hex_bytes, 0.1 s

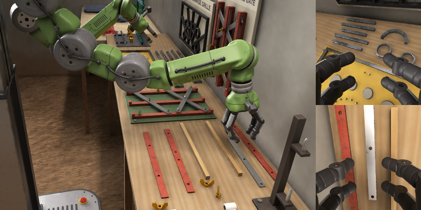R 287 515 808, 18 98 -6, -97 16 -16, 35, tips 18 -26 147, 18 26 147, -18 26 147, -18 -25 147. L -22 406 1512, 47 64 60, 56 31 -77, 36, tips 18 26 147, 18 -26 147, -18 -26 147, -18 26 146. Base. Camera 1447, 2 46 89, 100 -5 0

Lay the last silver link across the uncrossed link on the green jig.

8467F48907777BF7FDB88800800800800800800800800800800800800800800800800800800B6E800800800800800800800800800800800800800800800
